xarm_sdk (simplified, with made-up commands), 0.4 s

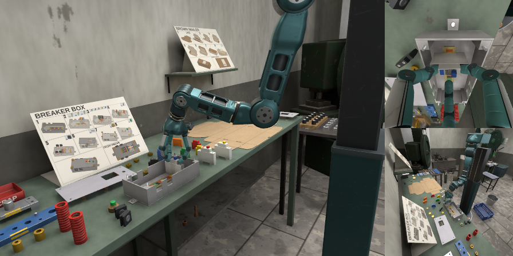R 442 164 78, 2 25 -97, -84 53 12, 38, tips 0 -31 152, 28 16 151, -15 9 148. Base. Camera -153 810 433, 58 -77 -27, -80 -59 -6
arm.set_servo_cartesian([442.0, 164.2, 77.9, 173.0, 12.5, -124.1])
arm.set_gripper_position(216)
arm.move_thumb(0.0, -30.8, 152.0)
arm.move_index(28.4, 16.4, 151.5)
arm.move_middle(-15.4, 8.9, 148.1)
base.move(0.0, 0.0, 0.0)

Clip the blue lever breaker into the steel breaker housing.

arm.set_servo_cartesian([441.9, 164.3, 80.5, 172.5, 12.6, -124.1])
arm.set_gripper_position(226)
arm.move_thumb(0.0, -32.5, 152.3)
arm.move_index(29.8, 16.6, 151.3)
arm.move_middle(-16.4, 9.9, 148.1)
base.move(-0.1, 0.0, 0.0)
